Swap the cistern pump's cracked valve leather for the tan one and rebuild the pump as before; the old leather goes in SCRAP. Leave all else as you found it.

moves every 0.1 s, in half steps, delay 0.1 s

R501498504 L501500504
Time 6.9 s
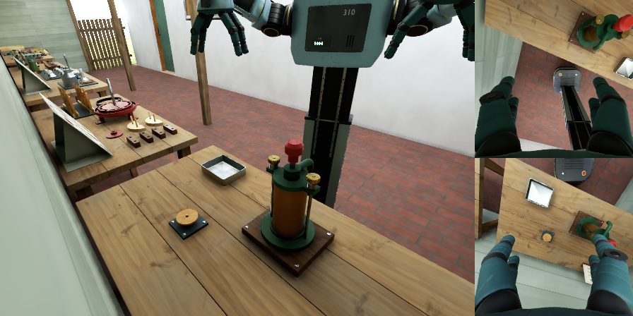C531 R488521424500600500589500455112t519434631i519566631m481566631r481434631e481479499 L593521380500600500410500545112t519566631i519434631m481434631r481566631e661480413

B503502498
B509507494
R502500499 L502500499 B518514489
B528521484
B536527480
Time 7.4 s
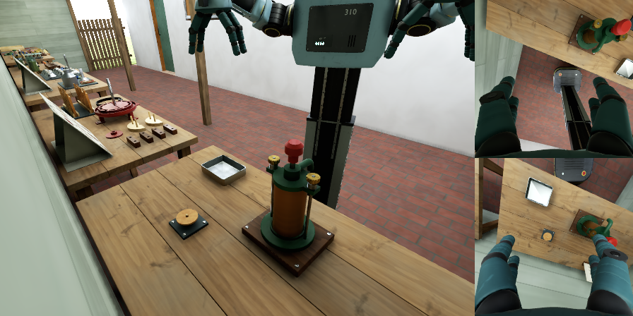C531 R486521420500600500588500452112t519434631i519566631m481566631r481434631e482479493 L590521373500600500412500547112t519566631i519434631m481434631r481566631e660480402

B542531476
B546534473
B549536471
B550536471
B548535472
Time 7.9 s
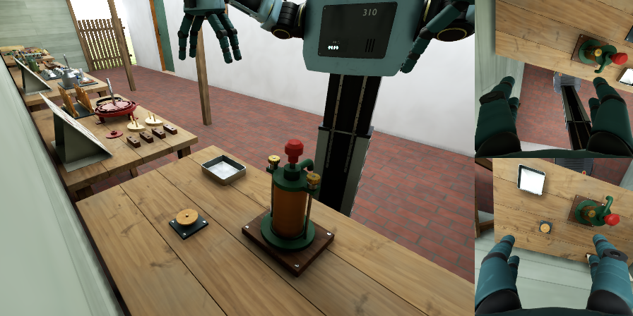C531 R482521399500600500583500444112t519434631i519566631m481566631r481434631e485479475 L581521342500600500417500556112t519566631i519434631m481434631r481566631e653480366

B545533474
B540530476
B534525480
B526520485
B517513490
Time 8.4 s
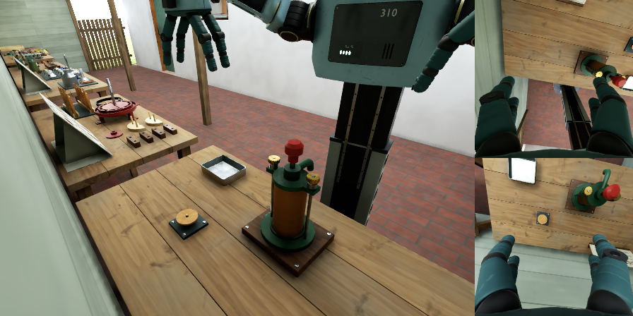C531 R477521383500600501578500437112t519434631i519566631m481566631r481434631e486479460 L571522318500600500422500563112t519566631i519434631m481434631r481566631e645480337

B508506495
hold
hold
hold
hold
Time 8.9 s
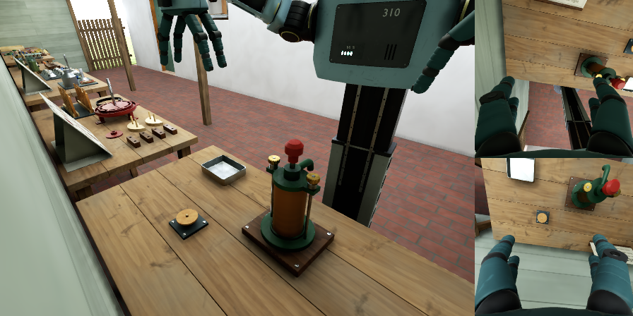C531 R476521384500600500577500436112t519434631i519566631m481566631r481434631e486479458 L570521318500600500423500563112t519566631i519434631m481434631r481566631e643480334

hold
hold
hold
hold
R516508509498496501500t500503500i500497500m500497500r500503500 L493508517500496500500t500497500i500504500m500504500r500496500
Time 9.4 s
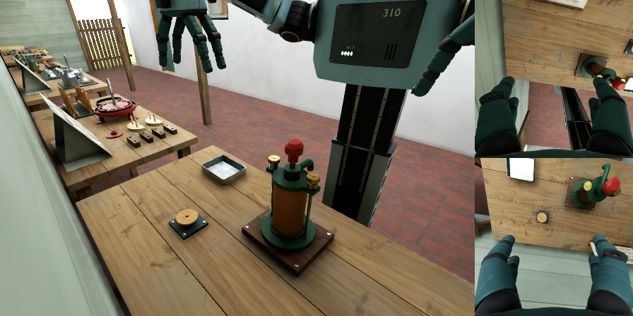C531 R476521382500600500577500436112t519434631i519566631m481566631r481434631e486479458 L569521317500600500423500563112t519566631i519434631m481434631r481566631e643480334

R530522513498490501500t500512500i500488500m500488500r500512500 L483522529502490499500t500488500i500512500m500512500r500488500
R553542519498482501500 L467542550502482499500t500488500i500512500m500512500r500488500
R571558526496476501500t500511500i500489500m500489500r500511500 L454556567504476499500t500489500i500511500m500511500r500489500
R590570532496470501500t500511499i500490499m500490499r500510499 L444568583504472499500t500489500i500511500m500511500r500489500
R600578537494468502500t500511500i500489500m500489500r500511500 L439576593504468499500t500489500i500511500m500511500r500489500
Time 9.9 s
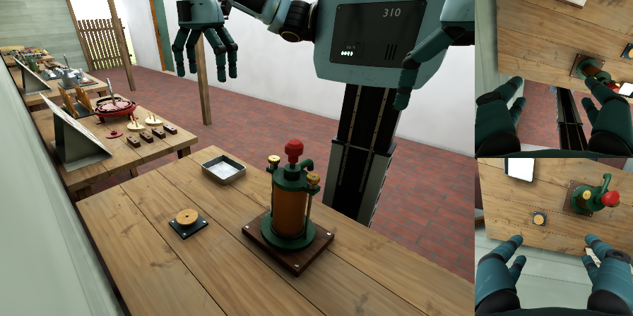C531 R486530386499600498584500446086t519449631i519552631m481552631r481448631e484481463 L562530326501600502415500553086t519551631i519448631m481448631r481552631e638481333

R607582539496466501500t500511500i500489500m500489500r500511500 L437580598504466499500t500489500i500511500m500511500r500489500e433504502
R609584538496464499500t500512500i500488500m500488500r500512500 L436582601504466499500t500489500i500511500m500511500r500489500e426504507
R608586536496464499500t500512500i500489500m500489500r500511500 L435582599504466501500t500489500i500511500m500511500r500489500e420508509
R605590533496466499500t500510500i500489500m500489500r500511500 L436586595504466501500t500490500i500511500m500511500r500489500e417514510
R595596524496470499500t500505500i500495500m500495500r500505500 L439592587504472501500t500495500i500505500m500505500r500495500
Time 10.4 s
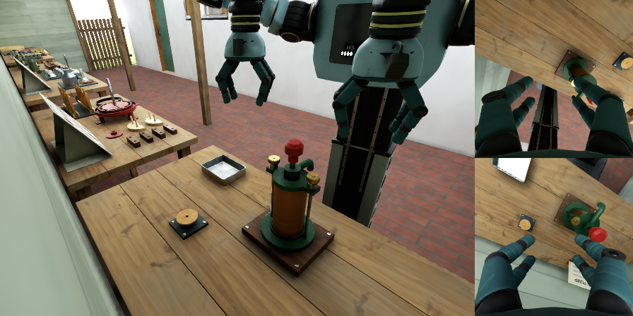C531 R507547392498600495595500468052t519467631i519536631m481536631r481464631e482485467 L549547346502600504405501532053t519533631i519464632m481464632r481536632e623482334

R583600513497476499500t500503500i500495500m500495500r500505500 L447600578504476501500t500497500i500505500m500505500r500495500
R566604500497484499500t500504499i500495499m500495499r500505499 L457604564503484501500t500496499i500505499m500505499r500495499
R550600491t500510498i500485497m500485497r500515497e502524444 L465602550503490501500t500489498i500515497m500515497r500485497
R535582486t500499500i500498500m500498500r500502500 L476586534t500499500i500502500m500502500r500498500
R523560488t500497501 L485564522t500503500
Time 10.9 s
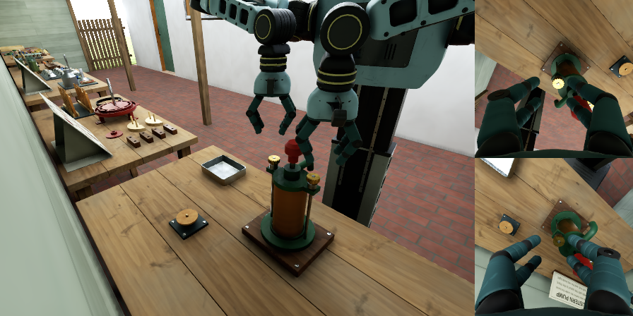C531 R519565393498600493598500479034t519475630i519526630m481526630r481474630e482489460 L540565358502600506402501521034t519525630i519474630m481474630r481526630e611487336

R514536491 L491538512
R508520497
hold
Ri500501500m500501500r500499500 Li500499500m500499500
L503500501
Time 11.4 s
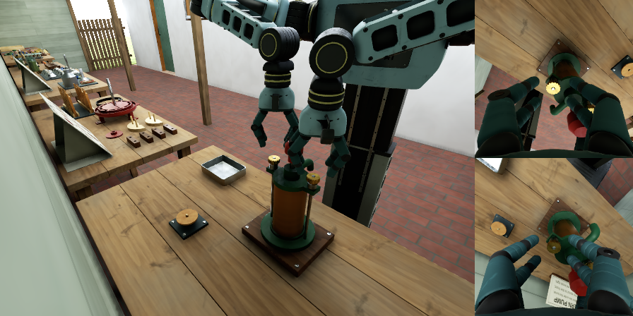C531 R521572391499600493598500479043t519470631i519530631m481530631r481470631e482491455 L538572360502600507402500521044t519530631i519470631m481470631r481529631e607491337

L503500501
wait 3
R503498501
R505498502 L505498502
hold
hold
R503498501
hold
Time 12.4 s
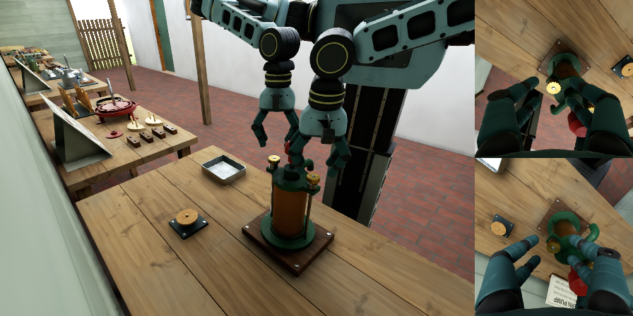C531 R522572391499600493598500479043t519470631i519530631m481530631r481470631e482491455 L539572360502600507402500521044t519530631i519470631m481470631r481529631e607491337

hold
R503510501i500499500m500499500r500501500 L503510501t500499501i500501500m500501500
R503522501501498502500 L504522501
R502538499 L504538499t500499500
R500546500 L504546499
R500544500 L503544497501498502500
R500534500 L504536499
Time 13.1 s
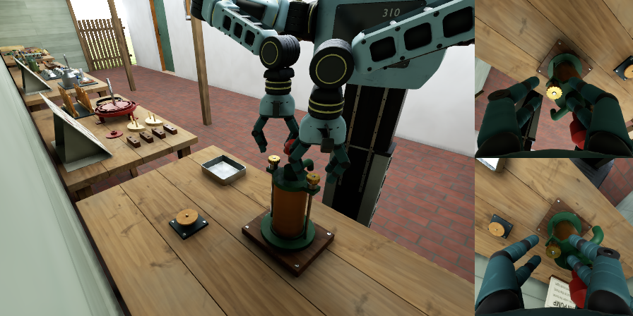C531 R521578391498600493598500480042t519470631i519529631m481529631r481471631e482494453 L539578360502600507402500521042t519529631i519471631m481471631r481529631e606495336

R502520499 L503522501
R503512501 L503512501
hold
hold
L503500501
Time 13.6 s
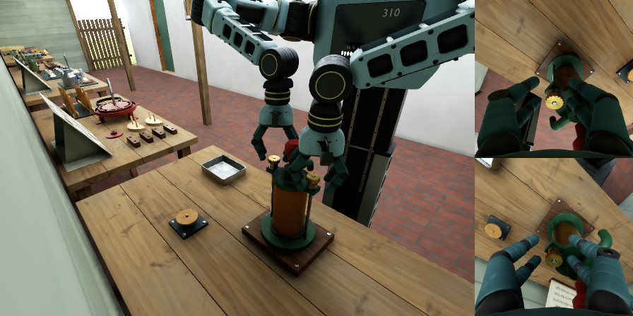C531 R521582391498600493598500480042t519470631i519529631m481529631r481471631e482496452 L539582360501600507402500520042t519529631i519471631m481471631r481529631e606496336

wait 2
Lm500512500r500488500
Lm500519495r500481495
Lm500519495r500481495
Lm500519493r500481493
Lm500518493r500481493
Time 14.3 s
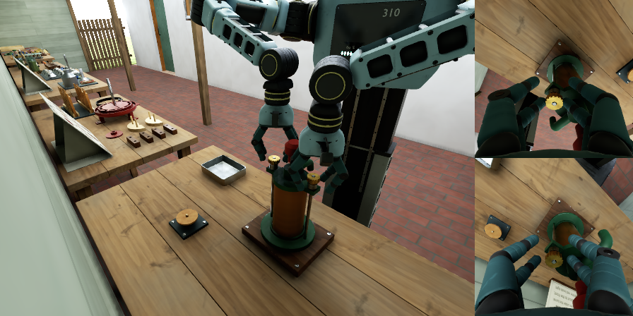C531 R521582391498600493598500480042t519470631i519529631m481529631r481471631e482496452 L539582360501600507402500520042t519529631i519471631m481481630r481521631e606496336

hold
hold
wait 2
Rm500488501r500512501
Rm500481495r500519495
Rm500481495r500519495
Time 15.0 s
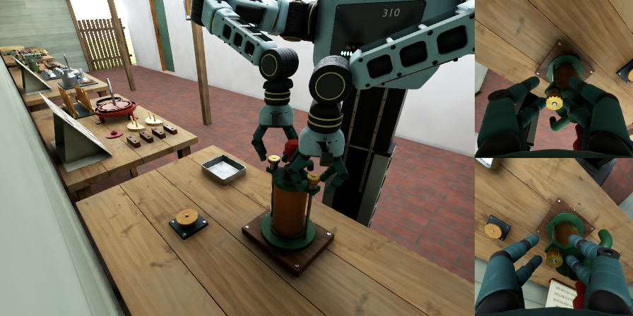C531 R521582391498600493598500480042t519470631i519529631m481521631r481479631e482496452 L539582360501600507402500520042t519529631i519471631m481481630r481521631e606496336

Rm500481493r500519493
Rm500481493r500519493
hold
hold
Rr500518493
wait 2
R501498502500492500500 L503498501500492500500e495494504
R498498501500476500500 L504500501500478500500
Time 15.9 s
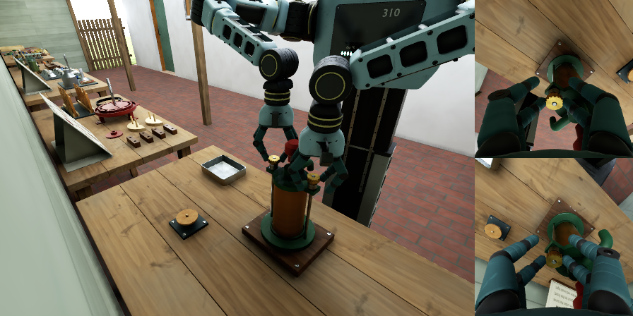C531 R521582391498600493598500480042t519470631i519529631m481520631r481481631e482496452 L539582360501600507402500520042t519529631i519471631m481481630r481521631e606496336

R492500501500436500500 L513500502500438500500
R485500499500394500500e495504515 L520498504500394500500
R481498494500362500500e496504512 L523498507500362500500
R480498490500348500500e498506505 L525498512500348500500
R482498485500342500500e499510496 L523498517500344500500
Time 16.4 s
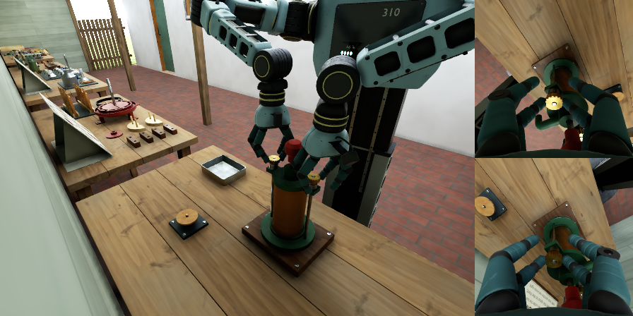C531 R519582391502600494596500528042t519470631i519529631m481520631r481481631e481496454 L541582360498600506404500472042t519529631i519471631m481481630r481520630e608492336

R485500482500342500500e502510487 L520498521500342500500
R490500478499342498500e505510477 L515498524502342499500
R497498478499348498500 L510500524502350499500
R500498483498390501500 L507500519502390499500
R503500490498438501500 L506498511500438500500
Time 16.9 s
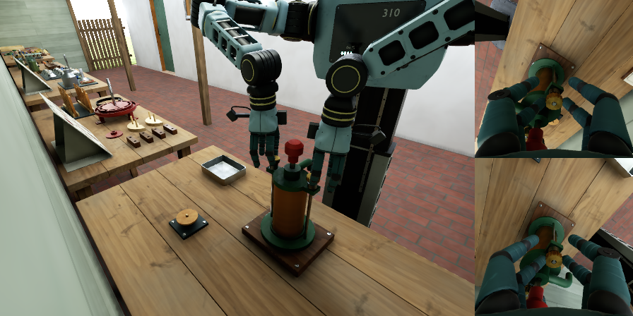C531 R515582387507600500511499599042t519470631i519529631m481520631r481480631e482499451 L544582364493600501489500401042t519529631i519471631m481481630r481520630e606482341

hold
R504498501500492500500
hold
hold
hold
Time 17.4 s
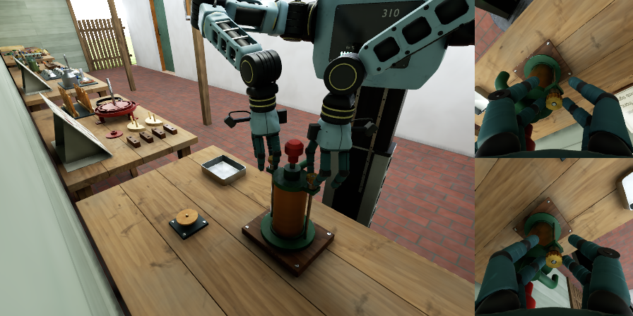C531 R515582386507600501493500600042t519470631i519529631m481520631r481480631e482499450 L544582365493600499507500400042t519529631i519471631m481481630r481520630e606481342

Rm500491497r500509497 L504500501500502500500m500509497r500491497
R503500503500502500500m500501500r500501500 Lm500499500r500499500
R503500503500504500500t500502500i500498500r500499500 L504500501500504500500t500497500i500502500m500501500r500499500
R503500503500506500500r500501500 L504500501500506500500m500501500r500499500
R503500503500508500500t500502500m500499500 L502500499500506500500
L502498499500506500500
R503498501500506500500 L502498499500506500500
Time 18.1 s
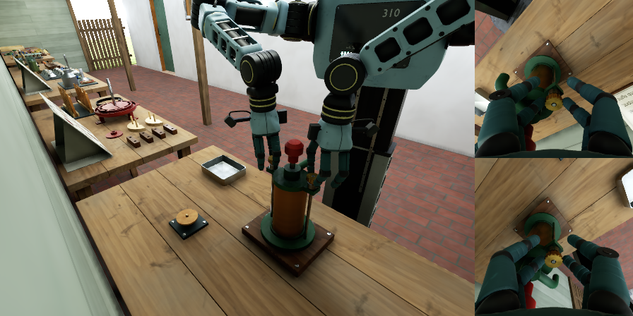C531 R515582386508600500496500600039t519472631i519527631m481521631r481478631e481499451 L545582365493600500504500400038t519526631i519473631m481479631r481522631e606482341

R503498503501514502500 L502500499500514500500m500503499
R503498509501552502500m500498500r500503499 L502500493500552500500
R506498517501596502500 L499500485500596500500r500498499e514524480
R510500522500628500500r500503499 L495498480500630500500m500503499
R514500523500636500500r500503499e496490518 L491498480500636500500r500497499
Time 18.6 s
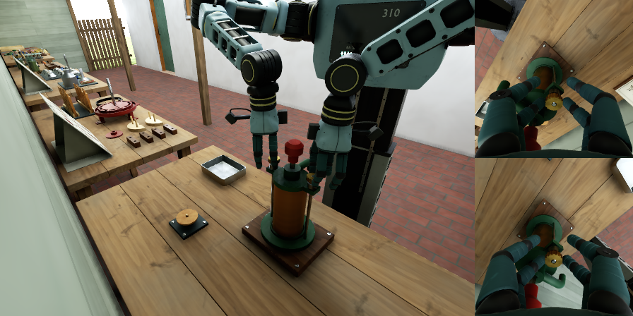C531 R516582387507600499520500598038t519473631i519527631m481521631r481479631e481499452 L544582364494600501479500402037t519526631i519473631m481480630r481521631e607484340

R510500518500602500500m500498499r500504499e500488511 L493500486501602502500m500503499
R508498510500560500500e501494502 L497500492501558502500m500504499
Re500498500
Rr500505499
Rm500497499 Lm500505499r500496499
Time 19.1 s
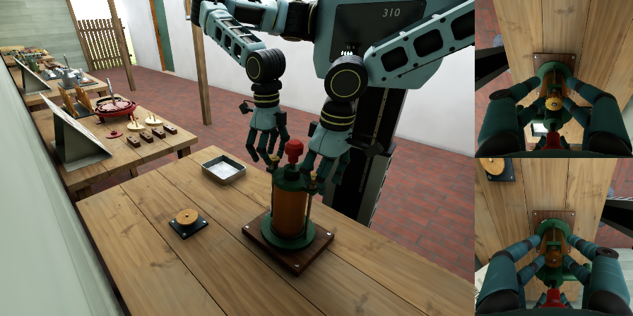C531 R517582390505600495575500566038t519473631i519527631m481521631r481479631e481497455 L543582361496600506425500434037t519526631i519473631m481480630r481521631e609489337

L503498501
Rr500505499
R492500513t500503499i500496499r500503499 L492500513t500498500i500504499m500502500r500497500
R475502532t500506498i500491498m500492498r500508498 L475502532t500495499i500509498m500507498r500493498
R485502537t500510498i500486497m500487496r500513496 L485502537t500498500i500503500m500496501r500503501
R521500524t500501501i500500501m500505501r500496501 L522500526m500495500
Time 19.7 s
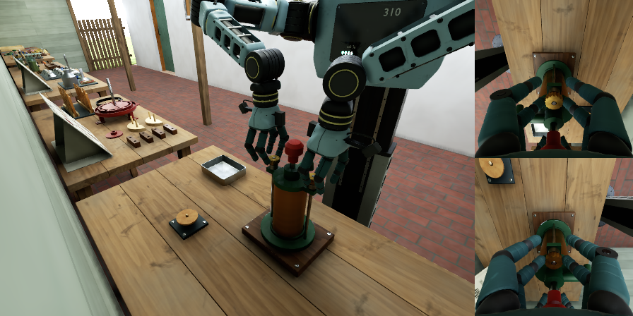C531 R516582391505600495575500566033t519475630i519524631m481520630r481480631e480497457 L542582362495600505425500434032t519524631i519476631m481480631r481521631e607489338

R547500490r500491501 L549500489r500505501
R556498449t500496501r500488502 L554500447
R531498432r500494500 L528500433i500499500m500499500
R490500446m500502500r500501500 L486500448r500493498
R455498492r500503500e493502523 L454500495r500495499
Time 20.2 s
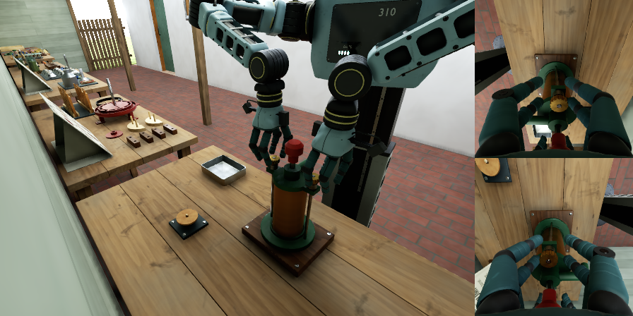C531 R520582389505600495575500566031t519476631i519523631m481524631r481471631e481497451 L546582360495600505425500434031t519524631i519477631m481476631r481528632e612488335

R441500548r500504500e483498567 L441498550r500498500
R466500571r500504500 L468498573
R510500560m500495499 L513498561498500501500
R548500515 L548500515m500504500
R565498460 L566500458
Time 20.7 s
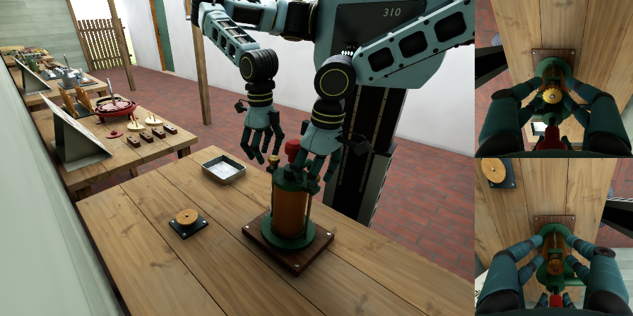C531 R515582395505600494575500566032t519476631i519524631m481525631r481475631e480497458 L541582366496600505425500434031t519524631i519476631m481475631r481524631e607489338

R545498434 L542498432m500501500
R502498438 L502500438
R463498479r500506499 L463498479r500494499
R440498534r500502499 L440498536r500498499
R455500566r500501500 L455498566e447496529
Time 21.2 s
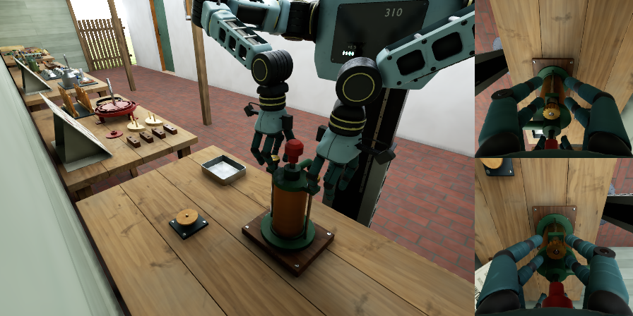C531 R519582385504600496575500566032t519476631i519524631m481524631r481475631e482498451 L545582356495600506425500434031t519524631i519476631m481476631r481524631e611490335

R497500569e491494548 L497498569e476488517
R537500532m500494499 L535500532m500505499e516480498
R564500478m500498500 L564500478m500502500
R554498441 L554498441
R517498433 L518500430r500498500
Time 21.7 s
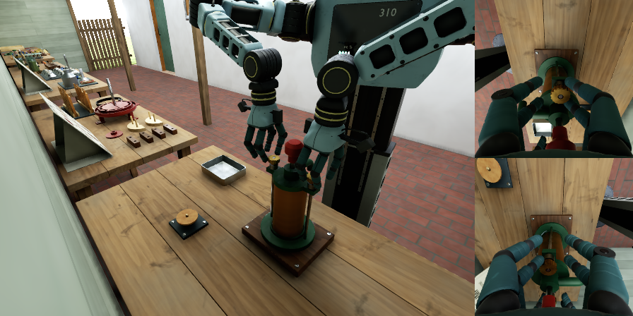C531 R518582392504600494575500566032t519476631i519524631m481524631r481471632e481497453 L544582363495600505425499434031t519524631i519476631m481476631r481529632e611488336

R477498464r500506499 L477500464r500493499
R442498516 L442498516r500497500
R446498557 L446498559r500499500
R481500572 L481498574
R521500548m500494499 L521500548
